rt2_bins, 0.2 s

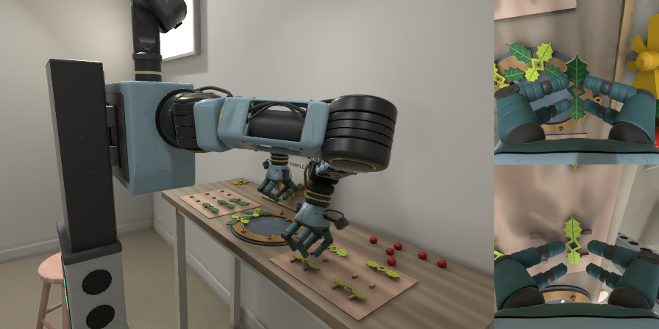R 324 -273 17, -24 0 -97, -97 -4 24, 25, tips 19 -21 109, 19 21 109, -19 21 109, -19 -21 109. L 473 6 47, -1 1 -100, 99 -11 -1, 16, tips 19 16 109, 19 -16 109, -19 -16 109, -19 16 108. Base. Camera -178 -749 397, 56 80 -22, 82 -57 1

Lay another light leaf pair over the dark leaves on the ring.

0 128 128 128 128 128 128 197 128 128 128 128 128 128 128 128 128 128 128 128 129 120 117 127 127 127 252 128 128 128 128 128 128 128 128 128 128 128 128 128 128 128
